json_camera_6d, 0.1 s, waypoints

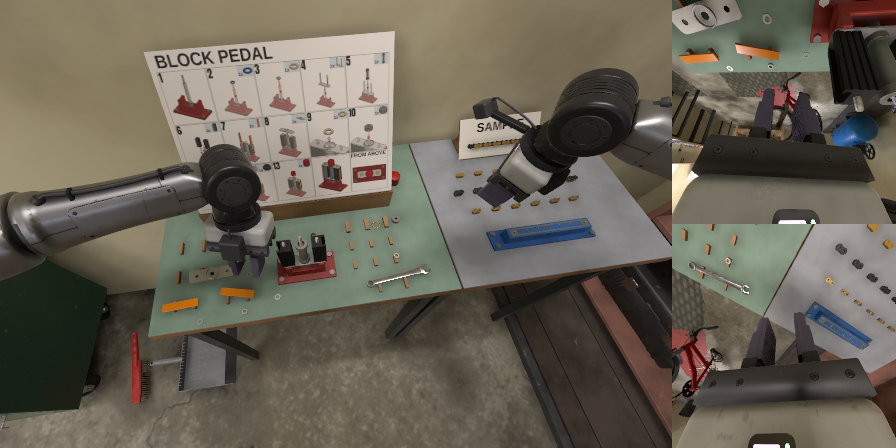R 268 -58 496, -14 39 91, 64 -67 38, 26. L -152 70 517, -4 76 64, 99 9 -5, 25. Base. Head -8 60. Camera 604, 0 -50 -87
{"right": {"position": [0.268, -0.058, 0.496], "rotation": [-0.757, -0.633, 0.160, 0.639, -0.667, 0.383], "gripper": 0.026}, "left": {"position": [-0.152, 0.070, 0.517], "rotation": [0.097, -0.638, 0.764, 0.995, 0.090, -0.051], "gripper": 0.025}, "base": [0.000, 0.000, 0.000], "head": [-0.144, 1.049]}

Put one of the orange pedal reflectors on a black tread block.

{"right": {"position": [0.268, -0.057, 0.496], "rotation": [-0.760, -0.630, 0.161, 0.636, -0.668, 0.387], "gripper": 0.026}, "left": {"position": [-0.175, 0.083, 0.527], "rotation": [-0.401, -0.428, 0.810, 0.888, -0.400, 0.228], "gripper": 0.025}, "base": [0.000, 0.000, 0.001], "head": [-0.144, 1.049]}
